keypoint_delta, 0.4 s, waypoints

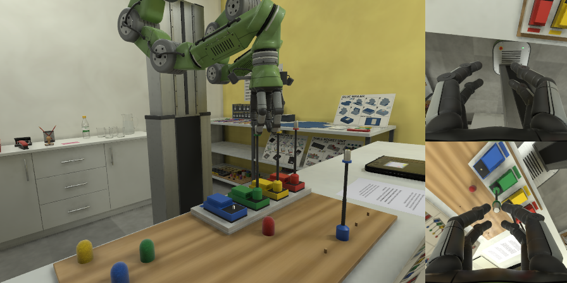R 128 71 614, 0 100 0, -7 0 100, 17, tips 18 -16 147, 18 17 147, -18 17 147, -18 -16 147. L 225 64 969, 0 100 0, -72 0 -70, 49, tips 18 33 147, 18 -32 147, -18 -32 147, -18 32 147. Base. Camera 1057, -1 17 99, 100 3 0

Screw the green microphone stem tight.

R492500514525500521474500480t500500500i500499499m500500500r500500500 L500500500497500497503500503t500500501i500500500m500500500r500500500 B500500500
